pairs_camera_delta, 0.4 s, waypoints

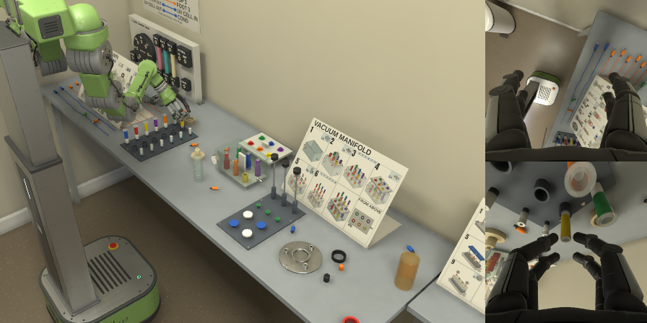R -259 -211 2232, 56 68 47, 2 -58 82, 22, tips 18 -19 147, 18 19 147, -18 19 146, -18 -19 147. L -999 -509 2320, 0 82 57, 54 -48 69, 126, tips 18 74 147, 18 -74 147, -18 -74 147, -18 74 147. Base. Camera 1204, 0 -82 -58

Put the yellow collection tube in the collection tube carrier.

R: position x=+0 y=-1 z=-1 grip=-11 thumb thumb_x=+0 thumb_y=+5 thumb_z=+0 index index_x=+0 index_y=-6 index_z=+0 middle middle_x=+0 middle_y=-5 middle_z=+0 ring ring_x=+0 ring_y=+6 ring_z=+0 | L: position x=+0 y=+0 z=+0 rotation rx=+0.0 ry=+0.1 rz=+0.1 | base forward=+0 left=+0 turn_left=+0.0
